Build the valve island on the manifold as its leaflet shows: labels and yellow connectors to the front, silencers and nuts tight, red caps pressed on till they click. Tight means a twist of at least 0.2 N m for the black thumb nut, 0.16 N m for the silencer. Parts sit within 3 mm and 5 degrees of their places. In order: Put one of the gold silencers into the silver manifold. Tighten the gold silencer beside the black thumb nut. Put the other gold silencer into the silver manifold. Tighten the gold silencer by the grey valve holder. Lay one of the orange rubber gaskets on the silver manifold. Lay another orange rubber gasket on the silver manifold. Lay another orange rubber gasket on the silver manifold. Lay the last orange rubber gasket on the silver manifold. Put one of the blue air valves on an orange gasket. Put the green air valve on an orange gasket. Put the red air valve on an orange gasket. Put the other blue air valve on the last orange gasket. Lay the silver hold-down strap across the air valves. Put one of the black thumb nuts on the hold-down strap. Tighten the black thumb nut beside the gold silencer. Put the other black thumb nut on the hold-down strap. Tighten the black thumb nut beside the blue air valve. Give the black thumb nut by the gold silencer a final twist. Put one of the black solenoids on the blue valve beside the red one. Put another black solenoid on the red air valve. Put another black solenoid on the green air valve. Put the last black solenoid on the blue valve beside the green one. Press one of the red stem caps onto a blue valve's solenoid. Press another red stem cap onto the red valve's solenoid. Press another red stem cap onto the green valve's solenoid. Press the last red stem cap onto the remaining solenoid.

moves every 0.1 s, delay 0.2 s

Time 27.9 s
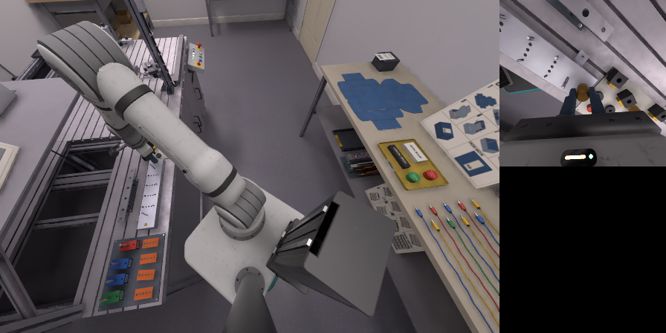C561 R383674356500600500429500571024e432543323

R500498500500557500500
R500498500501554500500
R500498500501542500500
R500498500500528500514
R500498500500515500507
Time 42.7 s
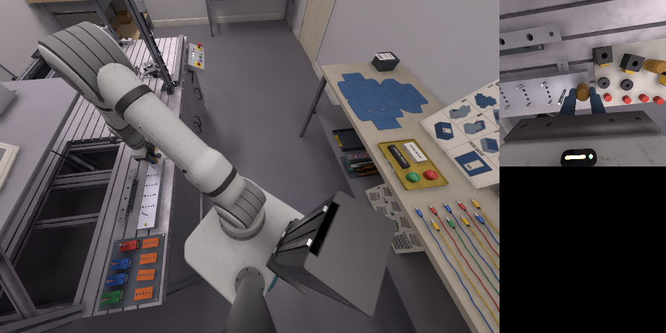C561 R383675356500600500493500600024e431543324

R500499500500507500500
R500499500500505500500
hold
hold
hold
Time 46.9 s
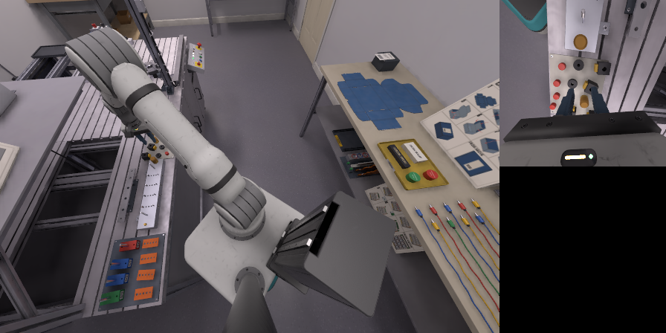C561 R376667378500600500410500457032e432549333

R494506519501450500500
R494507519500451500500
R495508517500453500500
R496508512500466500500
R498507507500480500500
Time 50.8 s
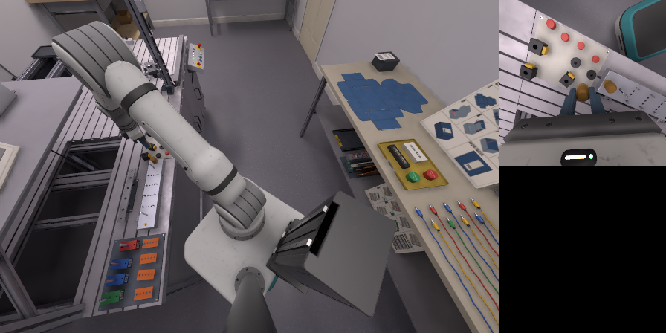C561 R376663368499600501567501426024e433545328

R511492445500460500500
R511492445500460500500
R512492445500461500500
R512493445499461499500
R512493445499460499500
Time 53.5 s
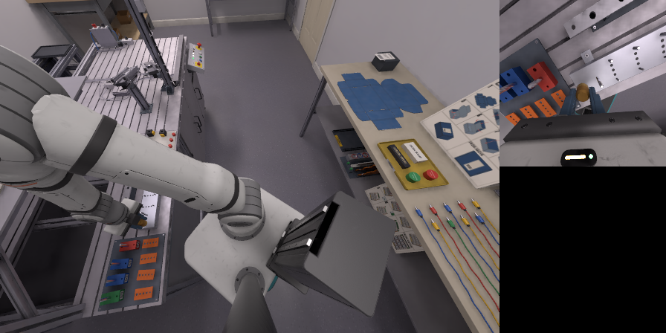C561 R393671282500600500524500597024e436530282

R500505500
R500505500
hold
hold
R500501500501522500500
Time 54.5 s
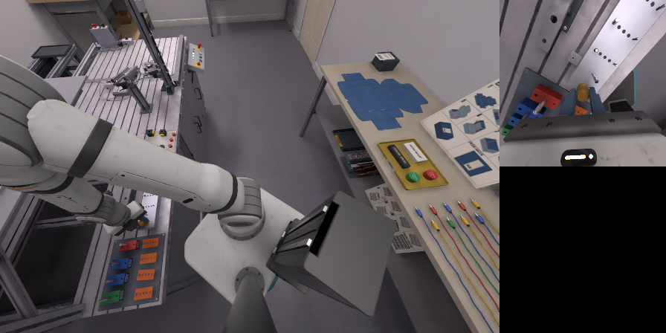C561 R393674281500600500568500573024e433532282

R501501501500556500500
R501501501500556500500
R501501501500556500500
R502501501500556500500
R502501501500556500500
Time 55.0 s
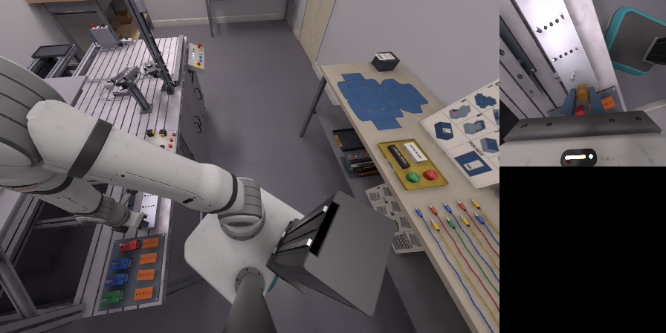C561 R393674281500600500598500481024e433532282

R502501501500556500500
R502501501500556500500
R502501501500556500500
R502501501500556500500
R502501500500556500500
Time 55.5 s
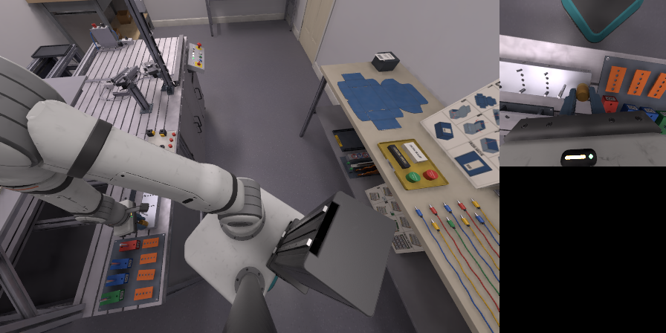C561 R393674281500600500527500404024e433532282

R502501500500556500500
R502501500500556500500
R502501500500556500500
R502500500500556500500
R502500499500556500500
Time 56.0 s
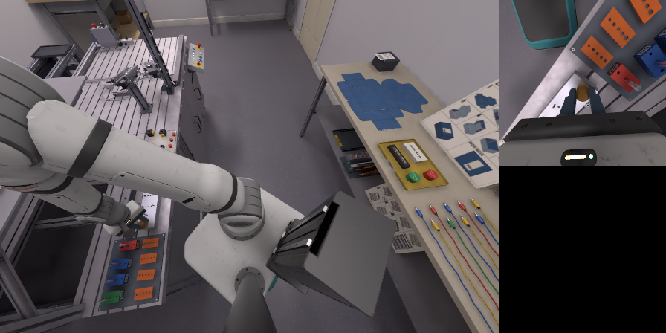C561 R393674282500600500433500426024e433532282

R502500499500556500500
R502500499500556500500
R502500499500556500500
R501500499500556500500
R501500499500556500500
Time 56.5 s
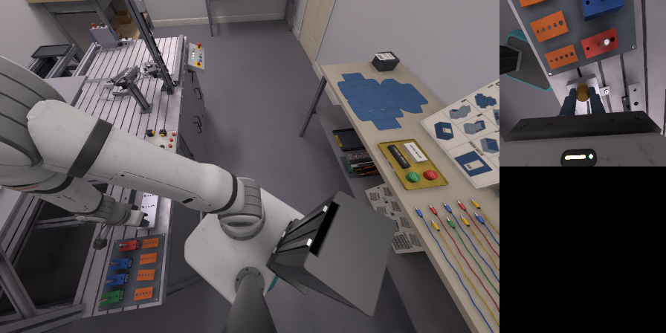C561 R393674282500600500402500518024e433532282

R501500499500556500500
R501500499500554500500
R501500500500543500500
R501500500501529500515
R501500500501515500507
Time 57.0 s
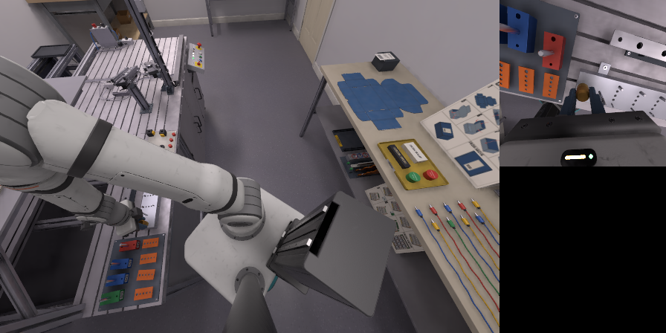C561 R393674281500600500460500592024e433532282

hold
R500500500
hold
hold
hold
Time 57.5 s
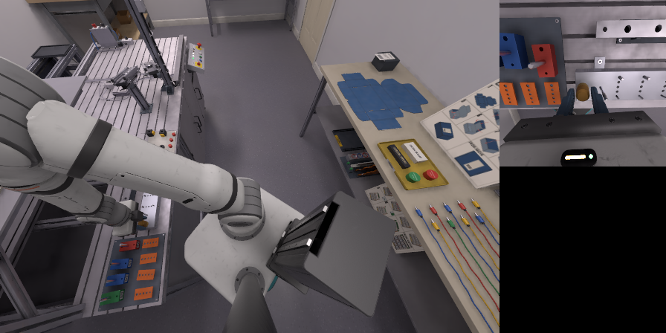C561 R393674281500600501478499598031e433532282

hold
R500500500500477500500
R500500500500454500500
R500500500500444500500
R500500500500444500500
R500500500500443500500
R500499500500443499500
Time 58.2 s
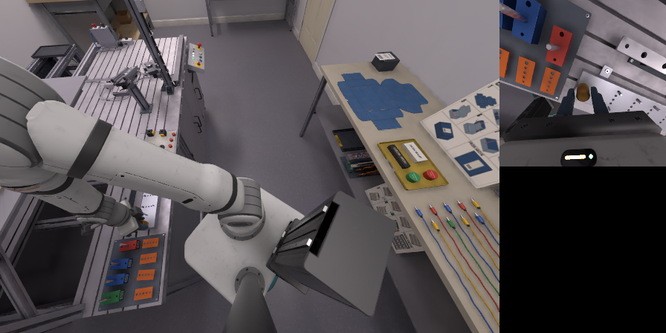C561 R393674281500600501432499573031e433532282

R500499500500443499500
R500500500500444500500
R500500500500444500500
R500500500500443500500
R500500500500443500500
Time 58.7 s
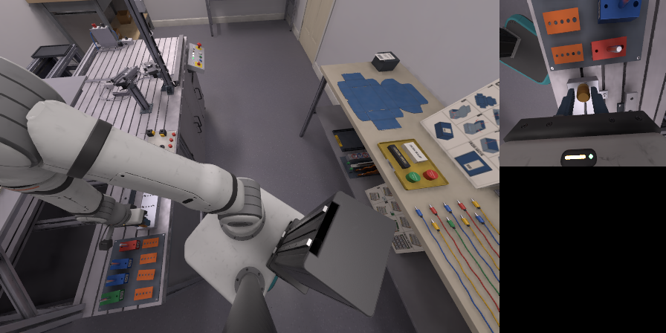C561 R393674281500600501402500479031e433532282

R500500500500443499500
R500500500500443499500
R500500500500443500500
R501500500500444500500
R501499500500444500500
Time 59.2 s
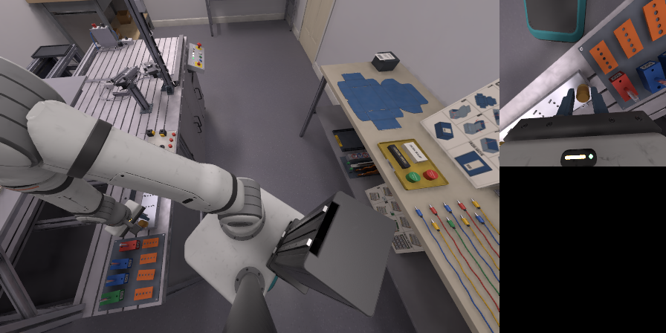C561 R393674281500600500469500405031e433532282

R500500500500443500500
R500500500500443500500
R500500500501443500500
R500499500501444500500
R500500500500444500500
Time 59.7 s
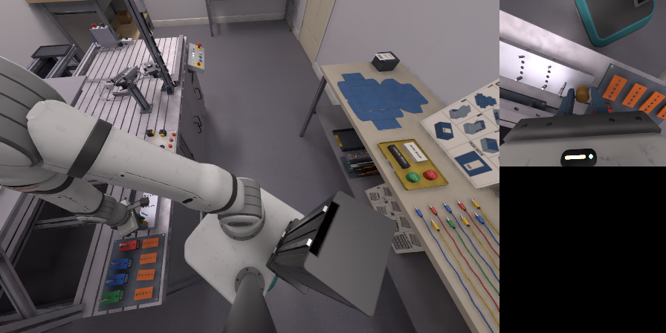C561 R393674281500600500566500424031e433532282

R500500500500443500500
R500500500500443500500
R500499500500443500500
R500500500500443500500
R500500500500444500500
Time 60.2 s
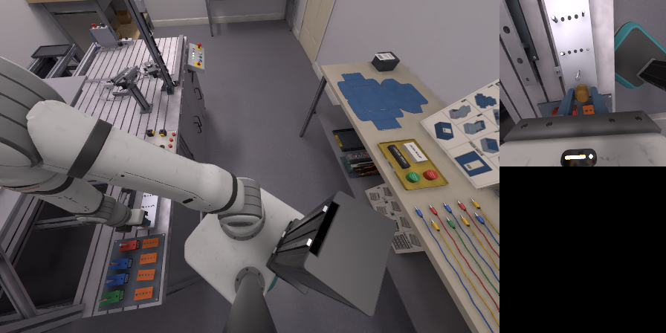C561 R393674281499600501600500507031e433532282

R500500500500444500500
R500499500500446500500
R500499500500459500500
R499498500500474500500
R499499500500488500500
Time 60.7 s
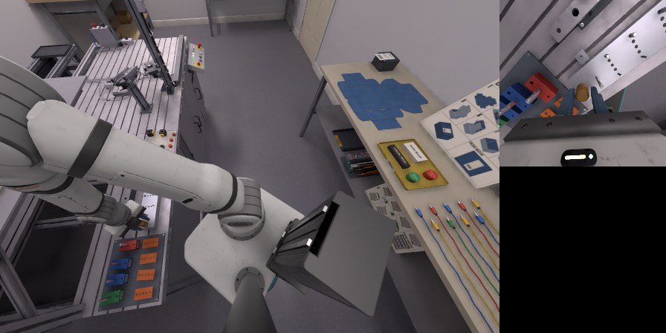C561 R393674281500600500545500589031e433532282

hold
hold
R500499500500500500469
hold
hold
hold
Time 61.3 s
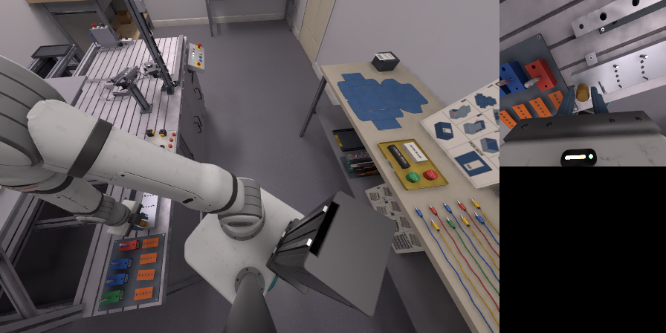C561 R393674281500600500513500599031e433532282

hold
hold
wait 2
R500500500500523500500
R500500500500546500500
R500500500500556500500
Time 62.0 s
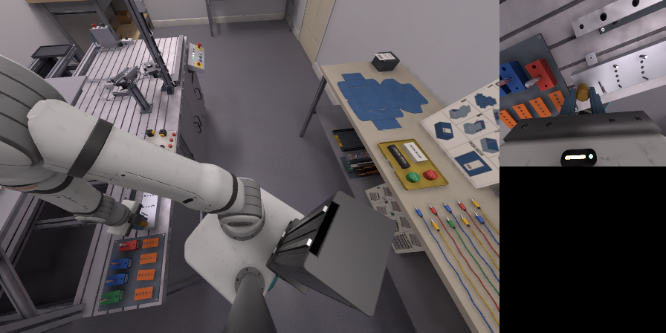C561 R393674281500600500513500599024e433531282

R500500500500556500500
R500500500500556500500
R500500500500556500500
R500500500500557500500
R500500500500557500500
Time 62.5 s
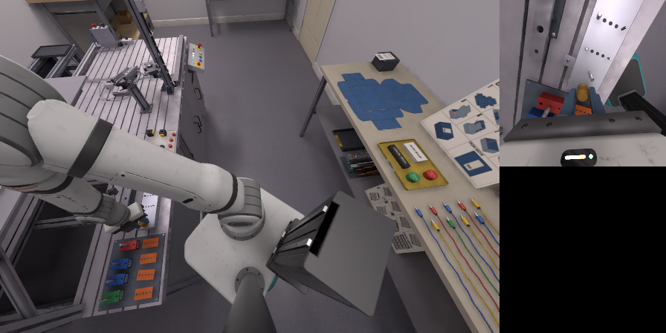C561 R393674281500600500588500548024e433532282

R500500500500556500500
R500500500500556500500
R501500500500557500500
R501500500500557500500
R501500500500556500500
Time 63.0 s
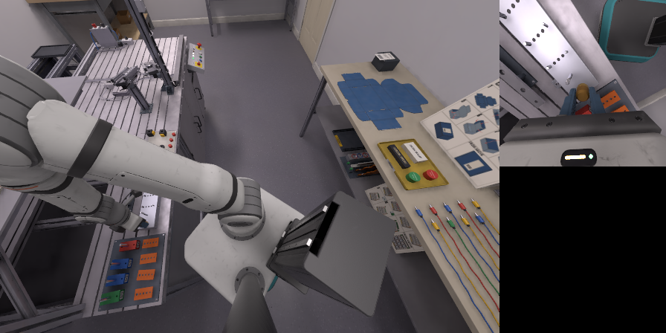C561 R393674281500600500591500459024e433532282

R501500500500556500500
R501500500500556500500
R501500500500557500500
R501499500500557500500
R501499500500556500500
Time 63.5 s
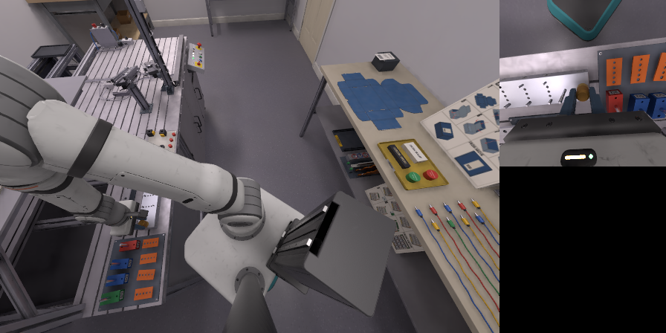C561 R393674281500600500502500400024e433532282

R501499500500556500500
R501499500500557500500
R501499500500557500500
R501499500500556500500
R501499500500556500500
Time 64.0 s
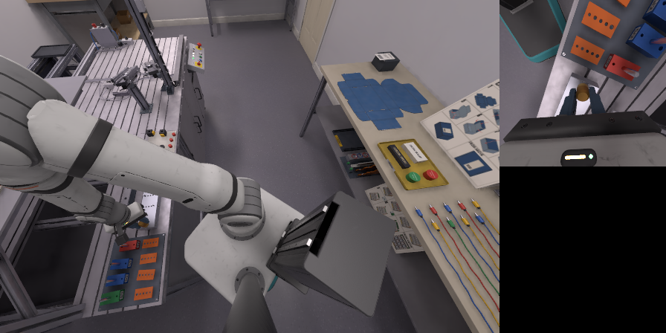C561 R393674281500600500415500447024e433532282

R500499500500556500500
R500499500500556500500
R500499500500557500500
R500499500500557500500
R500499500500554500500
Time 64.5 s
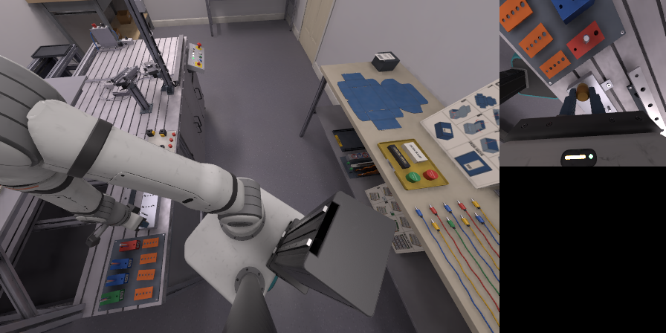C561 R393674281500600500407500536024e433532282

R500499500500542500500
R500499500500528500514
R500499500500515500507
hold
hold
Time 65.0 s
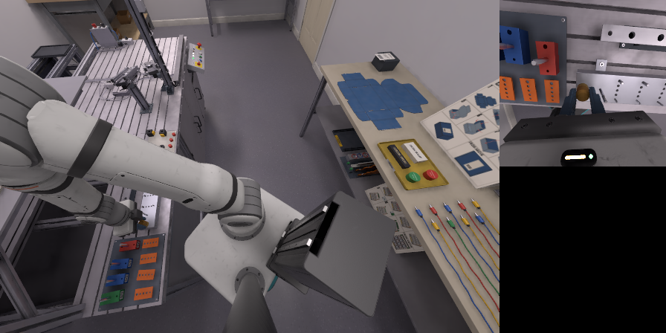C561 R393674281500600500473500596024e433532282

hold
hold
R501500500500477500500
R501500500500454500500
R500500500500444500500
R500499500500443500500
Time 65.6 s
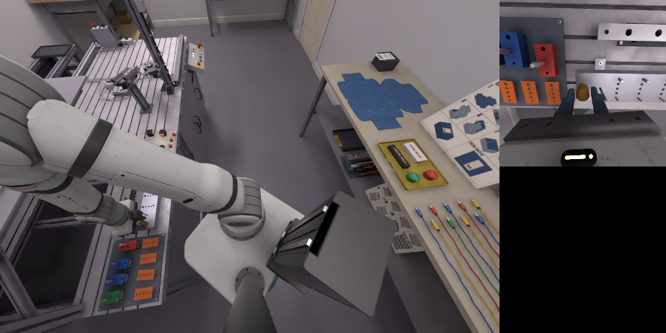C561 R393674281500600500467500594031e433532282

R500499500500443500500
R500500500500444500500
R500500500500444500500
R500500500500444500500
R500500500500443500500
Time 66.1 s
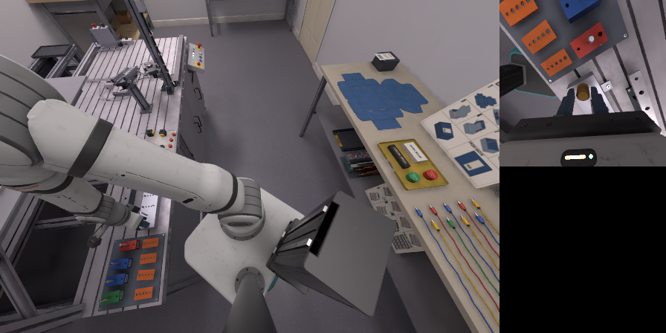C561 R393674281500600500402500520031e433531282

R500500500500443500500
R500500500501444500500
R500500500501444500500
R500499500500443500500
R500499500500443499500
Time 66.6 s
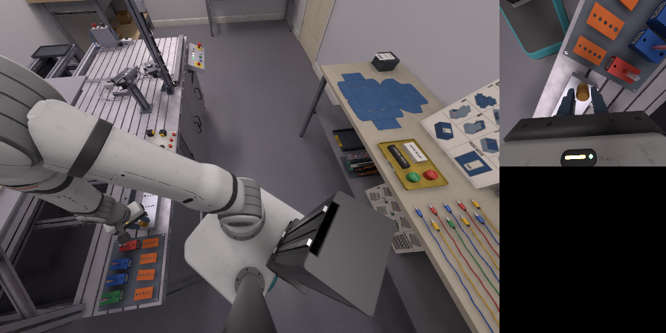C561 R393674281499600500432500426031e433532282

R501500501500444499500
R500500500500444500500
R500500500500444500500
R500500500500443500500
R500500500500443500500
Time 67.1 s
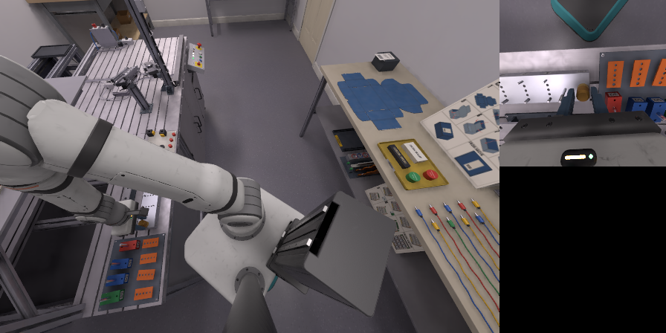C561 R393674282500600500528500404031e433532282

R500500500500444500500
R500500500500444500500
R500500500500443500500
R500499500500443500500
R500499500500444500500
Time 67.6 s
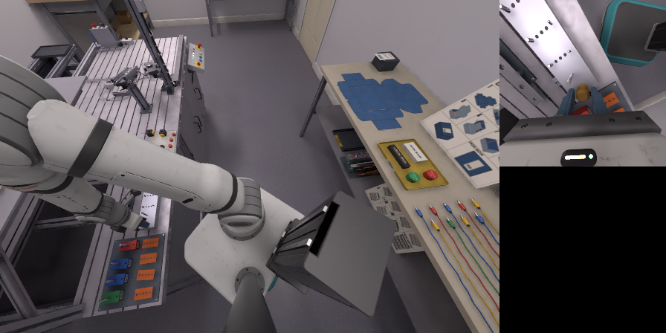C561 R393674281500600500597500475031e433532282

R500500500500444500500
R500500500500444500500
R500500500500443500500
R501500500500446500500
R501501500500459500500
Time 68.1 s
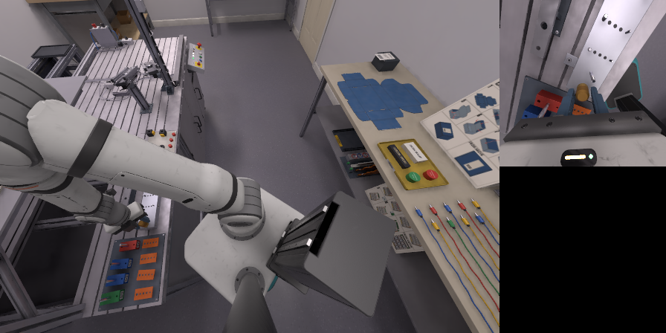C561 R393674281500600500571500570031e433532282

R500501500500475500500
R500500500500488500500
hold
hold
R500500500500500500469
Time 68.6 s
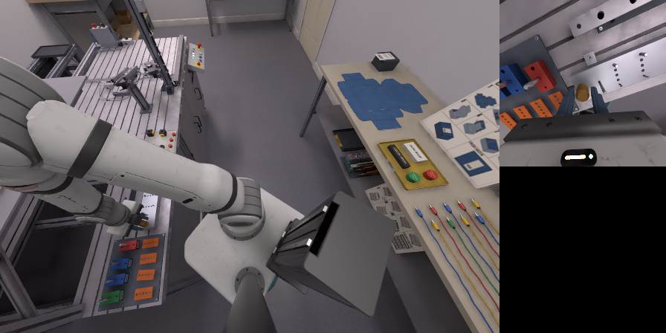C561 R393674281500600501515499599031e433532282

hold
hold
hold
hold
hold
hold
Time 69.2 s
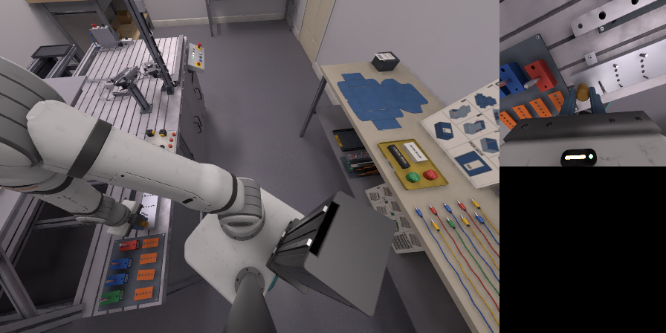C561 R393674281500600501515499599024e433532282

hold
R501500501500523501500
R501500501500546501500
R501500501500556500500
R501500501500557500500
R501500501500557500500
R501500501500556500500
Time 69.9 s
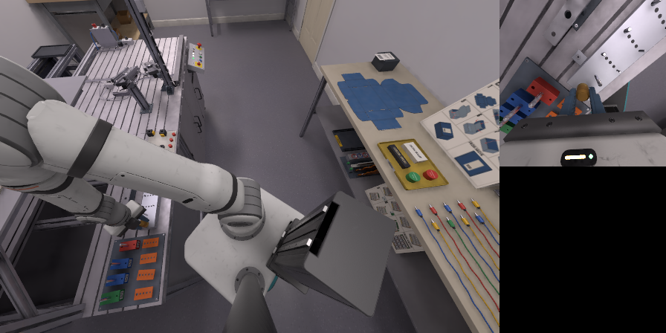C561 R393674281500600500562500578024e433532282

R501500501500556500500
R501500501500557500500
R501500501500557500500
R501500501500557500500
R501500501500557500500
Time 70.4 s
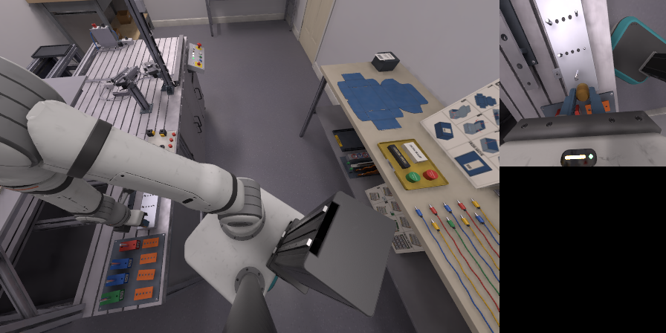C561 R393674281500600500599500488024e433532282

R501500501500557500500
R501500501500557500500
R501500501501557500500
R501499501501557500500
R501499501500557500500
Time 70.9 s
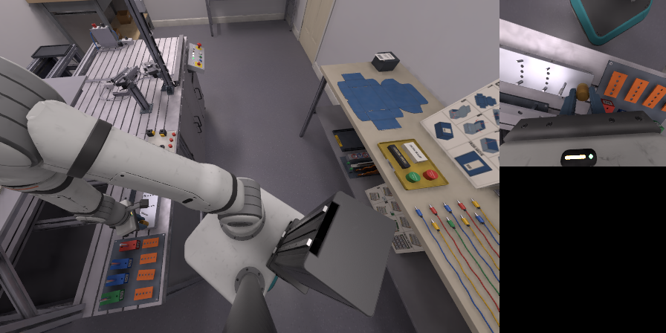C561 R393674281500600500541500409024e433532282

R501499501500557500500
R501499500501556500500
R501499500501556500500
R501499500500557500500
R501499500500557500500
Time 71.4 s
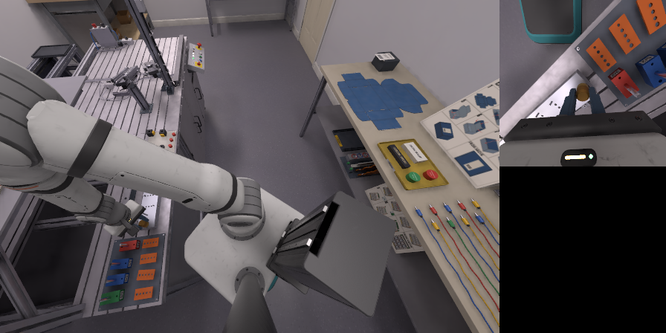C561 R393674281500600500443500418024e433532282

R501499500500556500500
R501499500500556500500
R501499500500556500500
R501499500500556500500
R501499500500556500500
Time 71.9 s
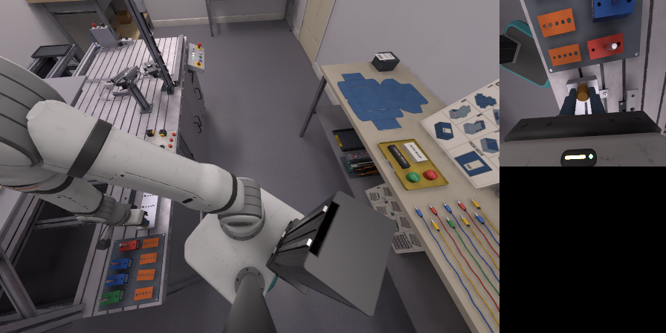C561 R393674281500600500400500506024e433532282

R501499500500556500500
R501499500500554500500
R501499500500543500500
R501499500500529500515
R501499500500514500507
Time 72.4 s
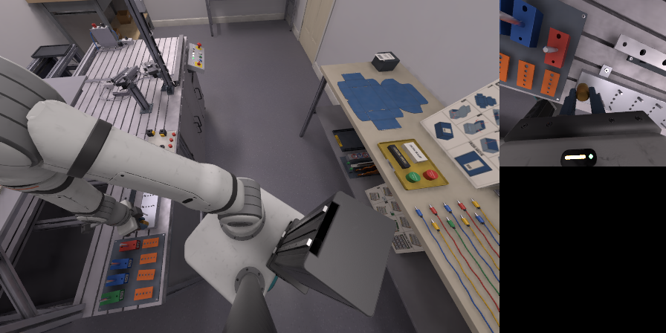C561 R393675281500600500452500588024e433532282

hold
hold
R499500500500500500500
hold
hold
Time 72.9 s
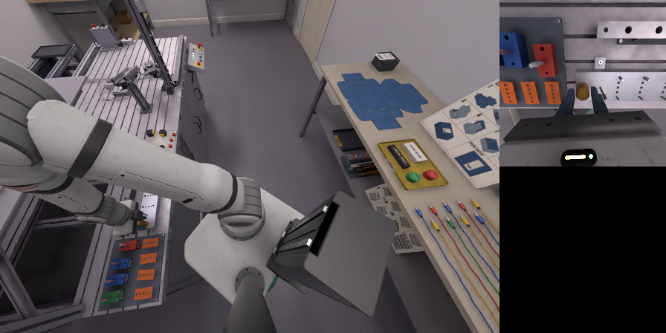C561 R393674281500600500477500597031e433532282

hold
R500499500501479500500
R500499500501459500500
R501500500500450500500
R501500500500450500500
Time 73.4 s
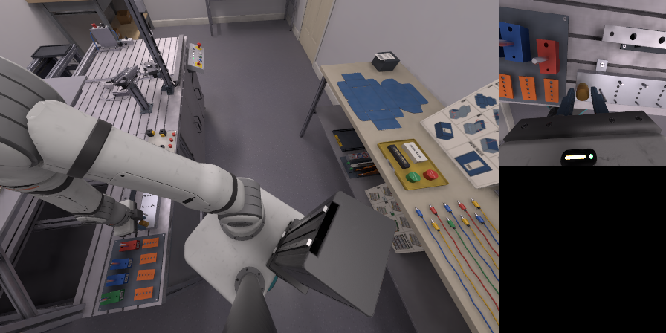C561 R393674281500600501458499591031e433532282

R500500501500449500500
R500500500500449499500
R500500500500450499500
R500500500500450500500
R500499500500449500500
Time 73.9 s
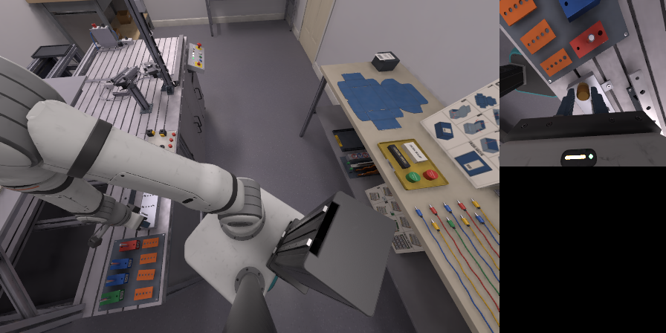C561 R393674282500600501402500522031e433532282

R500499500500449500500
R500500500500449500500
R500500500500452500500
R500500500500463499500
R500501500500476499500
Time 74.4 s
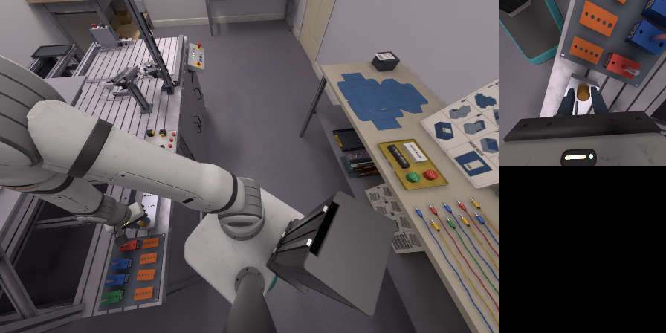C561 R393674282499600501424500435031e433532282

R500501500500488500500
hold
hold
R500500500500501500469
hold
R500500500500500500500
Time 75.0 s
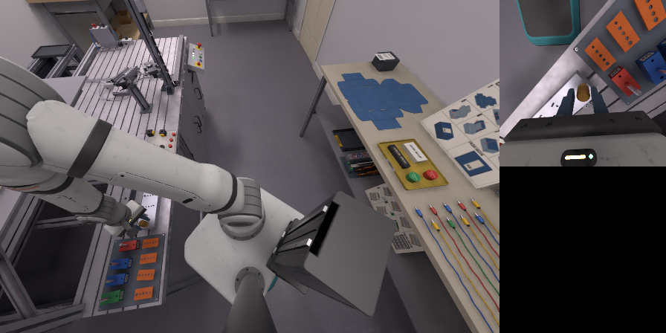C561 R393675282500600500447500415031e433532282

hold
hold
hold
R501500501500521500500
R501500501500543500500
R501500501500553500500
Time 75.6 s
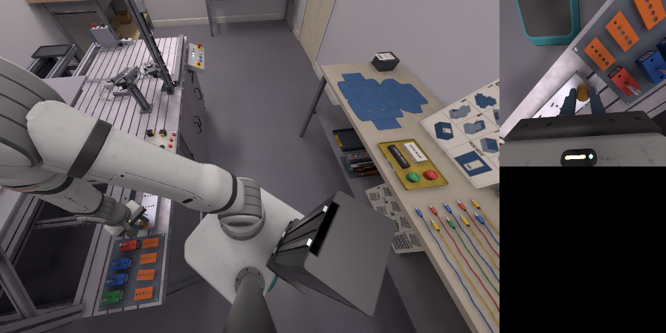C561 R393675281500600500447500415024e433532282

R501500501500554500500
R501500501500554500500
R501500501500554500500
R501499501500554500500
R501499501500553500500
